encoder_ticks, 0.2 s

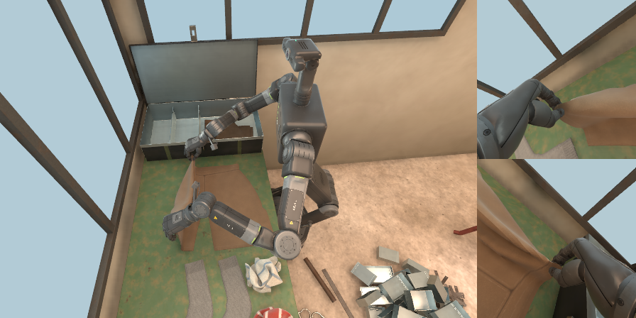R joints 48 14 -59 104 13 -83 49, 495 26 915, 16 4 -99, 95 26 16, 0, tips 19 41 123, 21 57 127, 7 54 127, -12 47 122, -28 49 110. L joints 17 67 -6 110 45 -70 38, 483 456 992, 16 3 -99, -95 -26 -16, 0, tips 19 -40 123, 21 -55 126, 7 -50 125, -12 -47 122, -28 -49 109. Torso joints 323. Base. Camera 208 864 1933, 4 -64 -77, -100 -6 0
2589,2211,1373,3234,2200,1105,2611,0,19,41,123,21,57,127,7,54,127,-12,47,122,-28,49,110,2243,2810,1984,3299,2563,1255,2475,0,19,-40,123,21,-55,126,7,-50,125,-12,-47,122,-28,-49,109,323,0,0,2048

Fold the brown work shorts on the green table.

2575,2223,1370,3284,2183,1082,2623,0,21,75,104,20,32,115,5,40,119,-12,47,122,-28,49,110,2097,2869,2109,3382,2590,1261,2525,0,20,-75,104,19,-30,115,5,-40,120,-12,-48,122,-28,-50,109,323,0,0,2048
